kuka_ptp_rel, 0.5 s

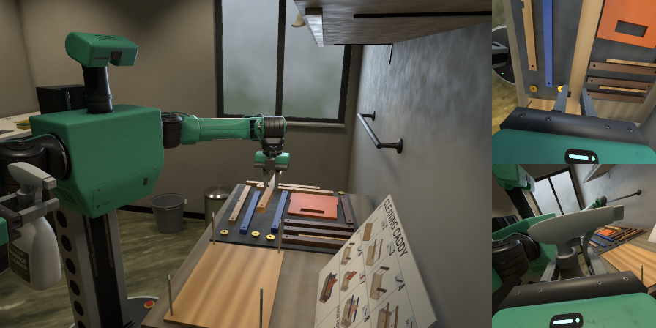R joints 73 106 -77 127 2 76 -87, 311 -320 313, -12 99 -1, 98 12 -17, 51. L joints 79 64 -68 120 -89 102 -17, 487 313 163, 0 -1 -100, 95 31 0, 24. Torso joints 563. Base. Camera 967 -592 581, -51 80 -31, 84 54 0

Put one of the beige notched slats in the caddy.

R: PTP_REL {A1 -0.10, A2 0.09, A3 -0.23, A4 0.08, A5 -0.09, A6 0.01, A7 -0.33}
R: GRIP(46.1)
L: PTP_REL {A1 4.71, A2 -17.05, A3 -5.51, A4 -9.74, A5 -1.64, A6 -0.09, A7 8.01}
L: GRIP(0.0)
SET_torso({t1 1.9})
